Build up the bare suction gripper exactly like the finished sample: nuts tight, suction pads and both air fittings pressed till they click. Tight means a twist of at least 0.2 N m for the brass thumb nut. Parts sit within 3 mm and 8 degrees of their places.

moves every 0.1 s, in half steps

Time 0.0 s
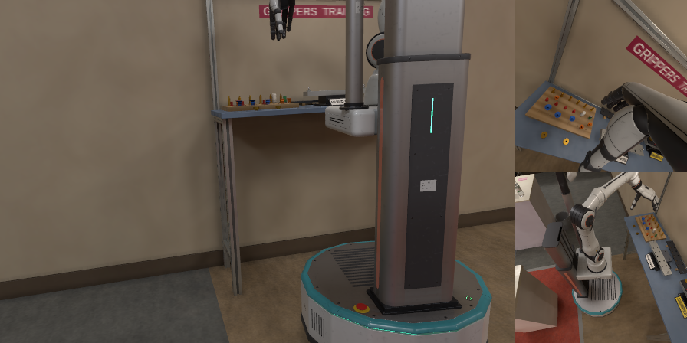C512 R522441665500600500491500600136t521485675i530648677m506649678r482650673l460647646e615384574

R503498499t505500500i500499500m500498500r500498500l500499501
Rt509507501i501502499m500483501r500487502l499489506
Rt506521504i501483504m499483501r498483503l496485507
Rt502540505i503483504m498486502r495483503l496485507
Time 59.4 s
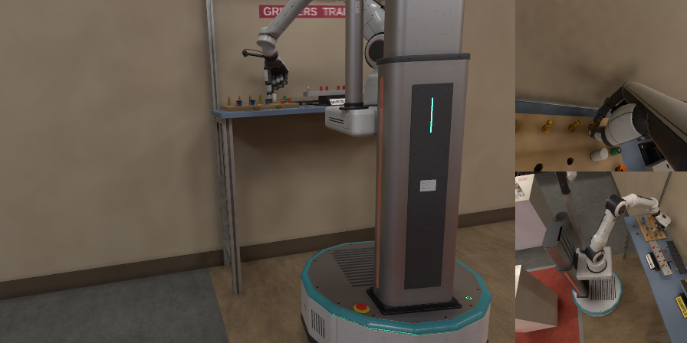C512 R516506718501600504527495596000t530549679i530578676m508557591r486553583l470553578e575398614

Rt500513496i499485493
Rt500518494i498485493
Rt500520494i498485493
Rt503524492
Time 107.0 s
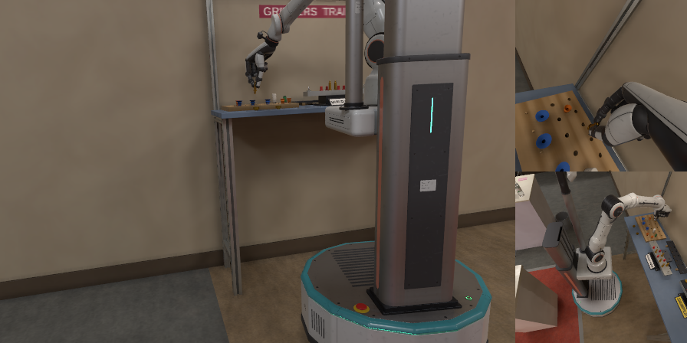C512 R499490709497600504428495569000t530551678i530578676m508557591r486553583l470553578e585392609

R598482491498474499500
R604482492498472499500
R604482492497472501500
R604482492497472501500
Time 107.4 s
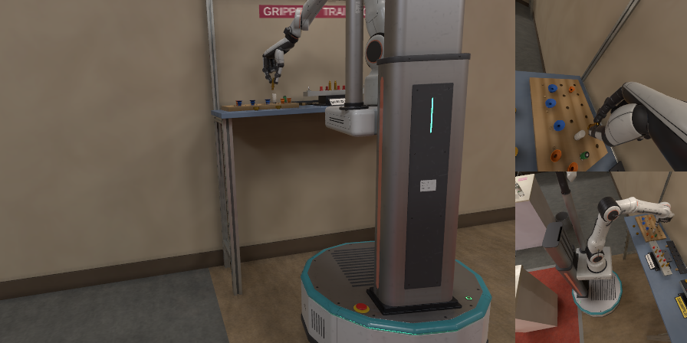C512 R521486708495600504416494553000t530551678i530578676m508557591r486553583l470553578e595389605

R605482490498472499500
R605482490496472498500
R607482491496472498500
R606482493496472498500
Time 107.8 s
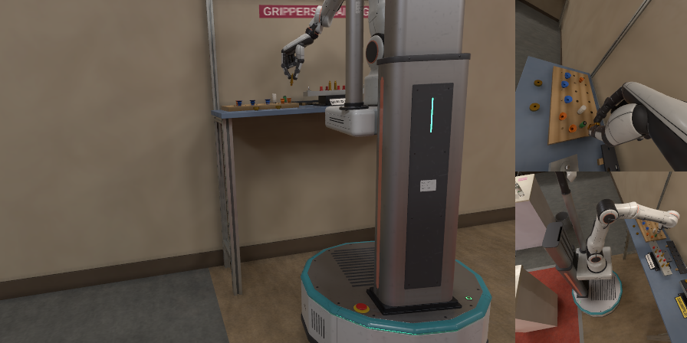C512 R543483707495600503406494535000t530551678i530578676m508557591r486553583l470553578e602387603

R604484492496472498500
R606486493496472498500
R601500493496472498500
R588518492496476498500
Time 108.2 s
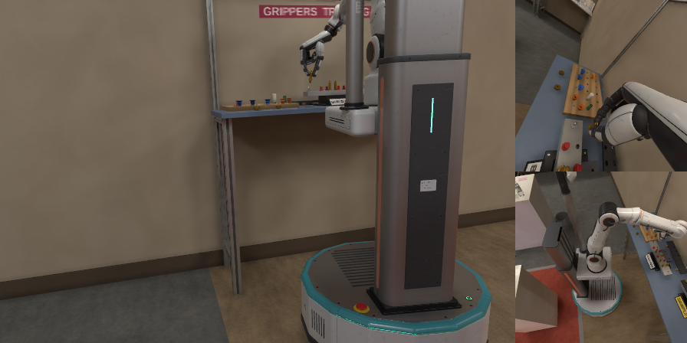C512 R564482706494600503401494515000t530551678i530578676m508557591r486553583l470553578e607388605

R562532494497484496500
R531536496497492496500
R511526497
hold
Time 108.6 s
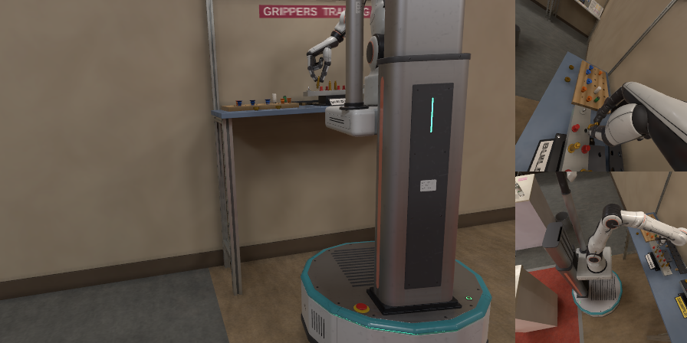C512 R570488706495600501401495510000t530551678i530578676m508557591r486553583l470553578e609389610

hold
hold
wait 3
R500498496
hold
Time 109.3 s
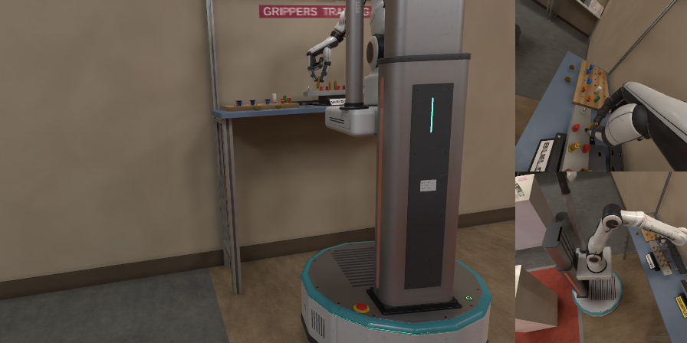C512 R571488705496600501401496510000t530551678i530578676m508557591r486553583l470553578e608389610

hold
hold
R500500500498498499500
R498504499498500495500
R496508498499500488500
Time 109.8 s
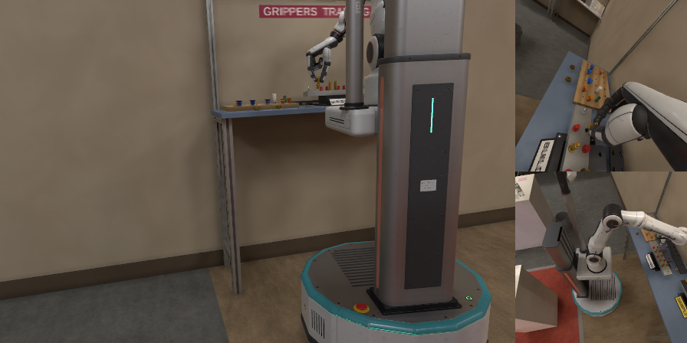C512 R570488705497600500401497510000t530551678i530578676m508557591r486553583l470553578e608389610

R495508497499500486500
R496508498498500490500
R499510497
R502510496
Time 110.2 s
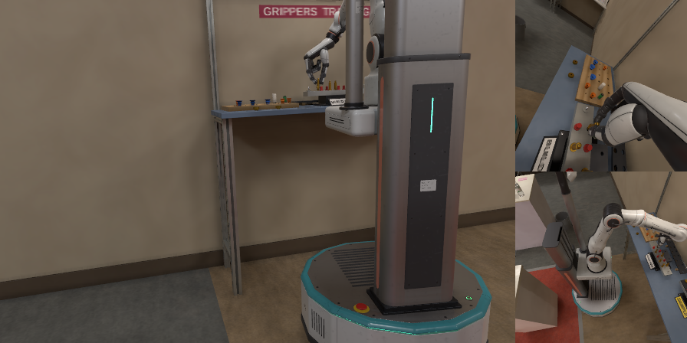C512 R570491705505600499401505510000t530551678i530578676m508557591r486553583l470553578e607390611

R501510498
R501510498
R501510498
R501508498
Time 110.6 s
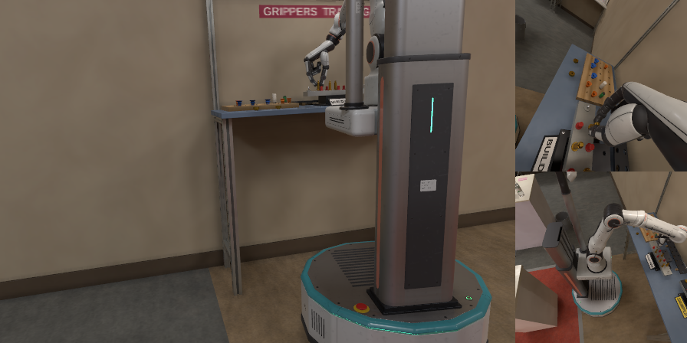C512 R570493705505600499401505510000t530551678i530578676m508557591r486553583l470553578e607390611

hold
hold
Rt499500500i499493498m500498503
Rt506486499i499507500m501500509
